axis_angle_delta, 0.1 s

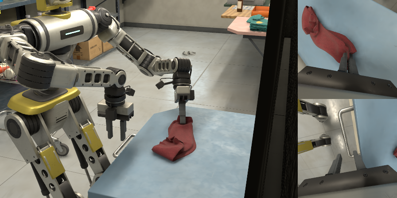R 357 -84 820, 0 0 -100, 98 21 0, 36. L 491 142 817, 27 -42 -87, -47 73 -50, 4. Camera 1049 -976 1412, -49 78 -38, 85 53 0

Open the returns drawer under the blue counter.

right position: 0.1 0.0 -0.5; rotation: 0.12 0.37 0.92 0.1
left position: 0.2 -0.3 0.6; rotation: 0.77 0.57 -0.28 0.9; gripper: 0.3
